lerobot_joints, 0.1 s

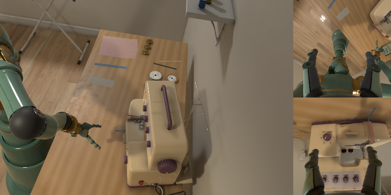R joints 26 103 -85 133 -16 -56 39, 238 -408 171, 62 -40 -67, 54 84 0, 83, tips 0 -50 97, 0 50 97. L joints 150 5 -121 67 -30 98 -40, 358 -14 566, 0 0 -100, 0 -100 0, 83, tips 0 50 96, 0 -49 97. Torso joints 454. Camera 5 -888 1069, 45 46 -77, 79 -61 10
{"right_j1.pos": 26.5, "right_j2.pos": 102.7, "right_j3.pos": -85.2, "right_j4.pos": 132.6, "right_j5.pos": -15.6, "right_j6.pos": -55.9, "right_j7.pos": 39.0, "right_grip.pos": 100, "right_thumb_x.pos": 0.0, "right_thumb_y.pos": -49.6, "right_thumb_z.pos": 96.7, "right_index_x.pos": 0.0, "right_index_y.pos": 49.7, "right_index_z.pos": 96.6, "left_j1.pos": 150.4, "left_j2.pos": 4.6, "left_j3.pos": -120.6, "left_j4.pos": 66.8, "left_j5.pos": -29.9, "left_j6.pos": 97.9, "left_j7.pos": -40.1, "left_grip.pos": 100, "left_thumb_x.pos": 0.0, "left_thumb_y.pos": 49.7, "left_thumb_z.pos": 96.4, "left_index_x.pos": 0.0, "left_index_y.pos": -49.3, "left_index_z.pos": 96.7, "t1.pos": 453.9}

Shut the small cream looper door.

{"done": true}
